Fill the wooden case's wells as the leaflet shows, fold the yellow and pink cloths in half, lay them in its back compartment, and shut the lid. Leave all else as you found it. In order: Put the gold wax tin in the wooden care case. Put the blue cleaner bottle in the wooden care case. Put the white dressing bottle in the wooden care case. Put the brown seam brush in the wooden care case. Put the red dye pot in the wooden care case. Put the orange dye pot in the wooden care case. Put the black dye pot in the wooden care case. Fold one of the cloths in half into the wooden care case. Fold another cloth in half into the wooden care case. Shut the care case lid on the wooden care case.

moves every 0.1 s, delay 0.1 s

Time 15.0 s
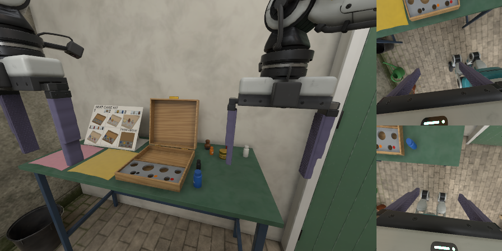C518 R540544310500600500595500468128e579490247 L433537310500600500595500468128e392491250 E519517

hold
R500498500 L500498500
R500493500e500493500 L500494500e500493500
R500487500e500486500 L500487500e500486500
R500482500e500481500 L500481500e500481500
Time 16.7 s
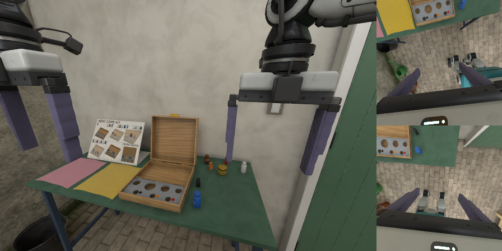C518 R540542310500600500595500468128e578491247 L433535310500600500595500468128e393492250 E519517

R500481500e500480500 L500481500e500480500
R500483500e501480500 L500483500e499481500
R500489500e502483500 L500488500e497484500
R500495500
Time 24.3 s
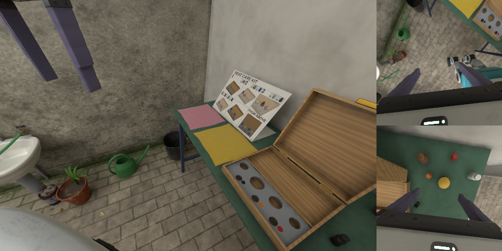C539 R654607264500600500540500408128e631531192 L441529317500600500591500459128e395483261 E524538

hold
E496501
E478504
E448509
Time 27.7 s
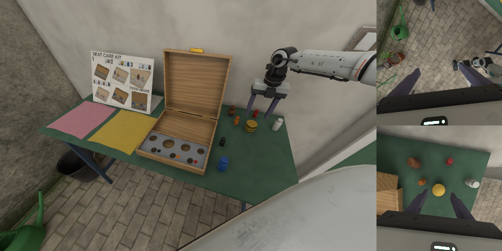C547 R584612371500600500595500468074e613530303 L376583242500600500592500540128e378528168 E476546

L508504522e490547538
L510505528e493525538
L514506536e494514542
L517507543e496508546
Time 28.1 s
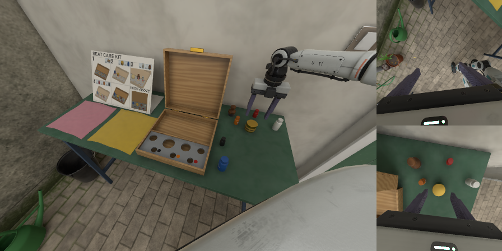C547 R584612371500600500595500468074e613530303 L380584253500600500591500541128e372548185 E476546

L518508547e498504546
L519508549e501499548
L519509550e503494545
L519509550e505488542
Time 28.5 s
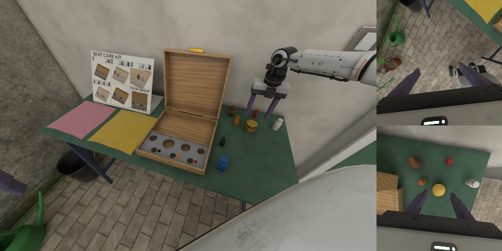C547 R584612371500600500595500468074e613530303 L387588273500600499591500540128e372551206 E476546

L519509550e508487542
L519509550e511486542
L519509550e515492542
L519509550e520498544
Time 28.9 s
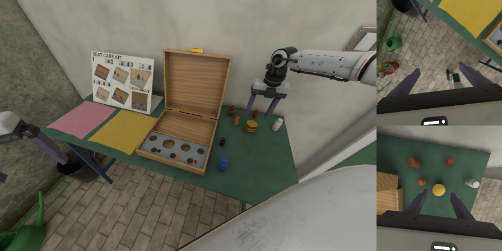C547 R584612371500600500595500468074e613530303 L396592295500600499591501540128e376545227 E476546

L519510550
L519509550
L519510550
L519510550
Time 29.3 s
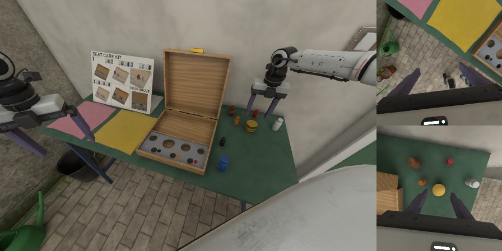C547 R584612371500600500595500468074e613530303 L404596317500600499591501541128e387544247 E476546

L519510550
L517509546
L512507532
L507504519
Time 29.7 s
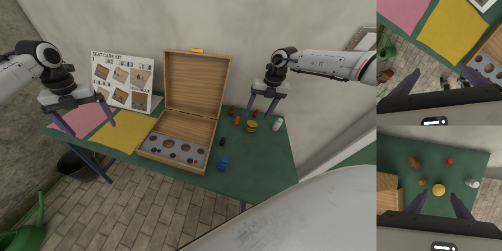C547 R584612371500600500595500468074e613530303 L412599338500600499591501540128e406542265 E476546

L504504513
L504504513
L505503515
L505502514
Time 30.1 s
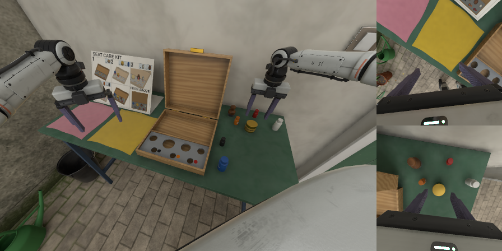C547 R584612371500600500595500468074e613530303 L415601345500600500591500540128e417540271 E476546

L503502508e535491511
L501501502e514497504
hold
hold
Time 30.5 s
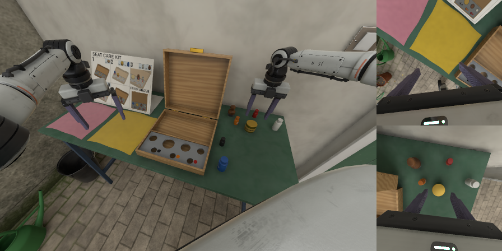C547 R583613371500600500595500468074e613530303 L416601349500600500591500540128e431536275 E476546

hold
hold
R499511500500499500500
R499522500
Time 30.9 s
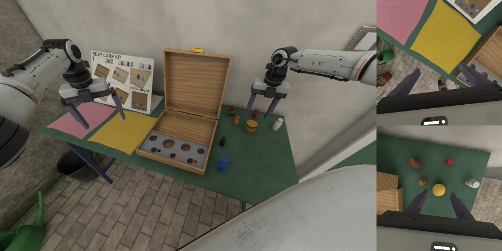C547 R584612371500600500595500468074e613530303 L416601349500600500591500540128e431536275 E476546

R500526500
R500525500
R499523500
R499521500 Le504499501
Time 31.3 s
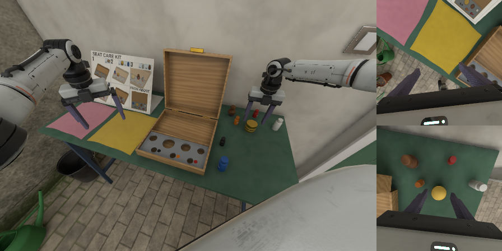C547 R583623371500600500595500469074e611533305 L416601349500600500591500540128e430537275 E476546

R500513500
hold
hold
hold
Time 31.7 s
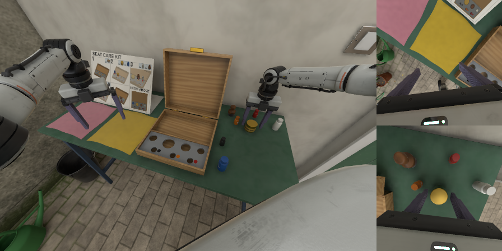C547 R583629371500600500595500469074e610535306 L416601349500600500591500540128e430536275 E476546

R500500500500500500472
hold
hold
hold
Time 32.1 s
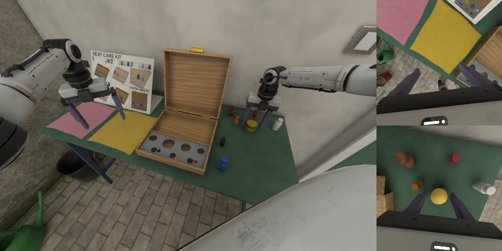C547 R583628371500600500595500469071e610535306 L416601349500600500591500540128e430536275 E476546

hold
hold
R499498500
R492487498
R482475495
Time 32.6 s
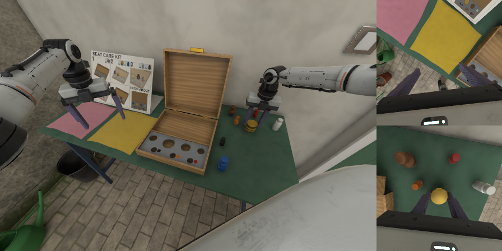C547 R583628370500600500595500469053e610535306 L416601349500600500591500540128e430536275 E476546

R468476491 Le504498500
R455485487
R449489486
R448489486
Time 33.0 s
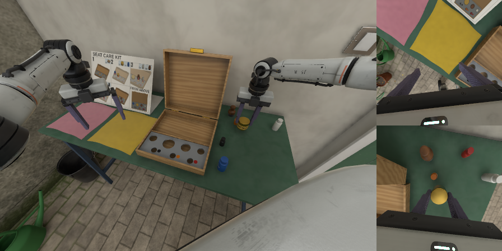C547 R567619366500600500595500469053e609532306 L416601349500600500591500540128e430536275 E476546

R447490486
R448491486 Le504499501
R448493486
R448494486
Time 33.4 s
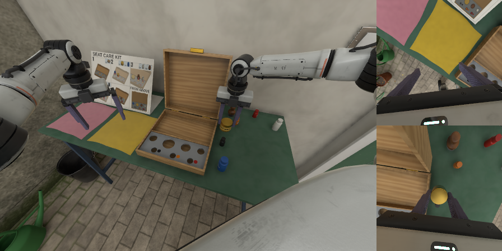C547 R543615360500600500595500469053e601529313 L416602349500600500591500540128e430537275 E476546

R447496485 Le504499501
R447498485
R448500486
R448501486e459496512
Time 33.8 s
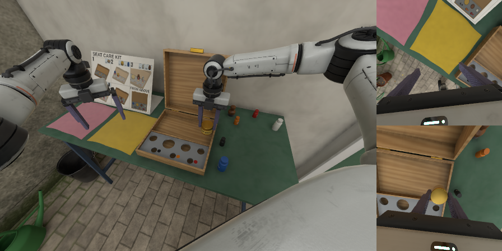C547 R520614354500600500595500469053e586527320 L416601349500600500591500540128e430537275 E476546

R447502486 Le504499501
R447503486
R448504486
R450505487
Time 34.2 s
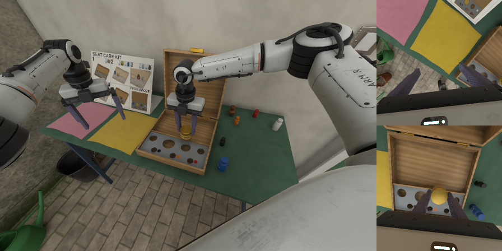C547 R496615347500600500595499469053e567526324 L416601349500600500591500540128e430536275 E476546

R458509488
R469512491 Le504499501
R484508496
R495502500
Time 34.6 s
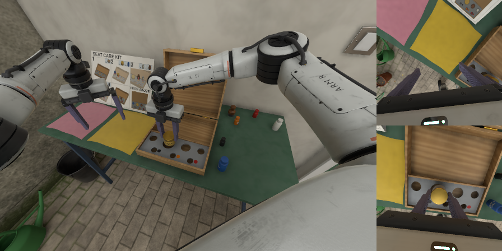C547 R480619343500600500595499469053e550530325 L416602349500600500591500540128e430537275 E476546

R499500500
R500500500 Le505499501
hold
hold
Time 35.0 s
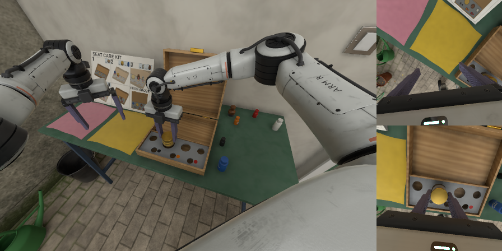C547 R479619343500600500595500469053e549530325 L416602349500600500591500540128e430537275 E476546

hold
hold
R499507500
R499513500
R499516500 Le504499501
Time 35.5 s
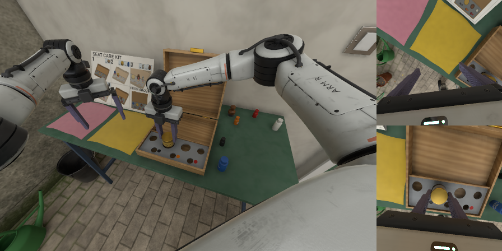C547 R479622343500600500595500469053e549531325 L416601349500600500591500540128e430537275 E476546

R499514500
R500509500
hold
hold
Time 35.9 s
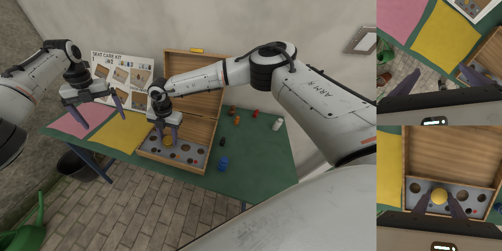C547 R479627343500600500595500469053e548534325 L416601349500600500591500540128e430537275 E476546

hold
R500500500500500500515
Le504499501
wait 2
R500491500
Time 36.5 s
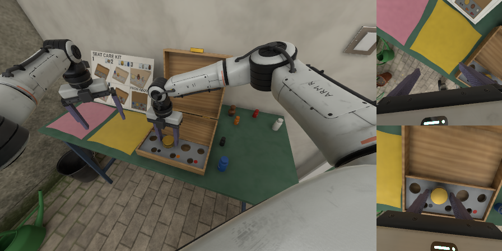C547 R479626343500600500595500469068e548534325 L416601349500600500591500540128e431536275 E476546

R500477500
R509470496501503499500e510479499
R523472488501508498500e523476499
R536480482502513498500e534478498 Le504499501
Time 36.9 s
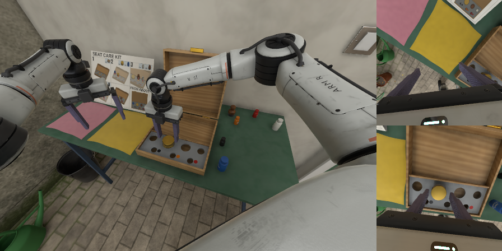C547 R480618342500600501594500467068e550529325 L416601349500600500591500540128e430537275 E476546

R543490479502515498500e539483497
R545496477502516498500
R546498477502517498500
R546498477502517497500
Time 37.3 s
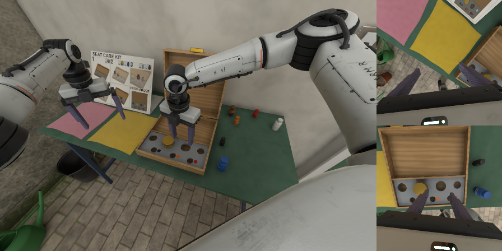C547 R498612333503600504585500448068e567521323 L416601349500600500591500540128e430536275 E476546

R547498477502517497500
R546497477502517497500 Le503499501
R547497476501517497500
R544497478501516497500e533499485
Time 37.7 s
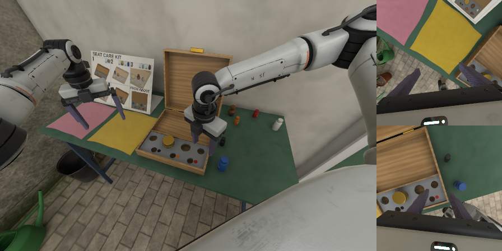C547 R518611323507599507569500427068e584518319 L416601349500600500591500540128e430536275 E476546

R538498481502514497500e531498485
R527499486501509498500
Le504499501
R502500499500501499500
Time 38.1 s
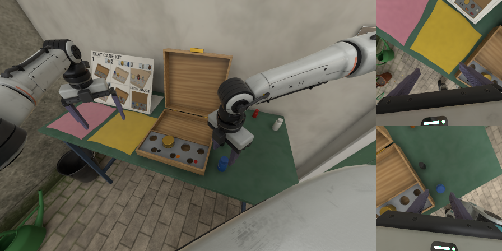C547 R534610315511599508553501415068e598519312 L416601349500600500591500540128e429537275 E476546

hold
R500500500
hold
hold
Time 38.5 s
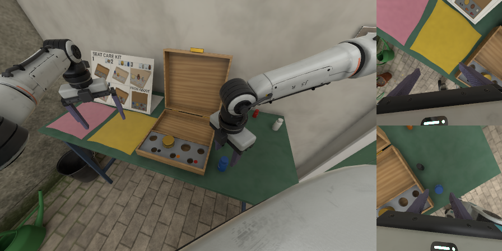C547 R535610314512599508552500415068e598519312 L416601349500600500591500540128e430536275 E476546

R502511501499500500488e501510502
R503522502e502518504
R503526502e499518505
R502525502e498514504 Le505498501
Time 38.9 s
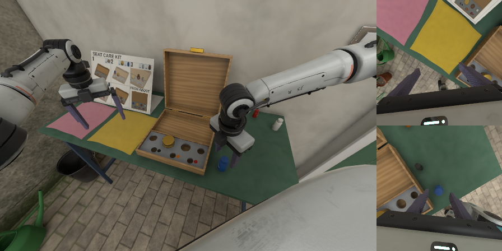C547 R536615315512599507552499415068e598523313 L416601349500600500591500540128e430537275 E476546

R503523502e500515503
R503521502e502517502
R501512501e502512501
R500504500 Le504498501
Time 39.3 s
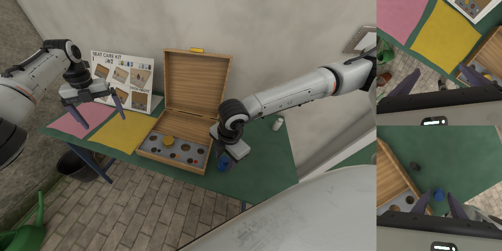C547 R537625316512599506552499415056e598529314 L416601349500600500591500540128e430536275 E476546

hold
hold
R500500500500500500472
hold
